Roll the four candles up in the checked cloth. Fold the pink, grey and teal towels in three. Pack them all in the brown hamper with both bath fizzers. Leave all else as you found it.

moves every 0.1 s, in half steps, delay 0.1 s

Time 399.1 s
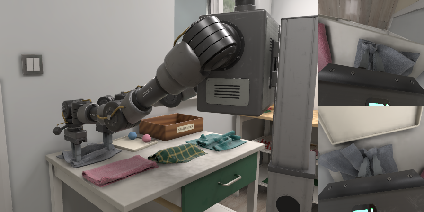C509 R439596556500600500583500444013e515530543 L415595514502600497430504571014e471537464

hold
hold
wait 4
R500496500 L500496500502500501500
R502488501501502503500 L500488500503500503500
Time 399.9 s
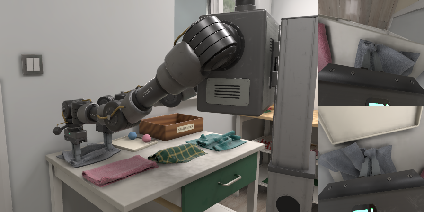C509 R439595556500600500583500444007e515530543 L415595514502600497430504572007e471537464

R503478497501504507500 L500480500506500507500
R507472494503506510500 L501472498508500507500
R513464490503506514500 L501464496511500511500
R519460486503508519500 L502460494514500512500
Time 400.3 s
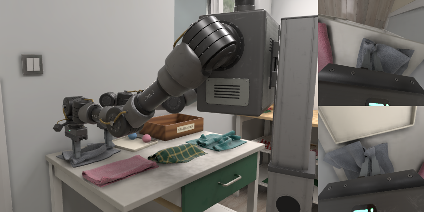C509 R440591555494600501581505442007e518536542 L415590514498600502430497572007e474541462

R526456478504510523500 L503458493516500515500
R532454474503510525500 L506454491517500516500
R534452470502510527500 L508450490517500518500
R533450472502508527500 L509448489517500518500
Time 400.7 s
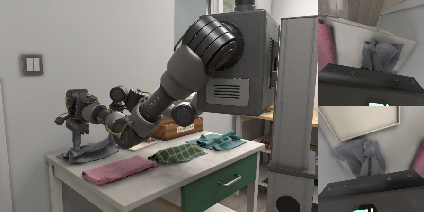C509 R445581551478597504575520437007e529550538 L416581512487598514431481570007e480549459

R530448469502506527500 L509448489516500515500
R529448471500506526500 L510450487516500515500
R523456475499504523500 L509458489513500512500
R518468481500502517500 L506468491510500508500
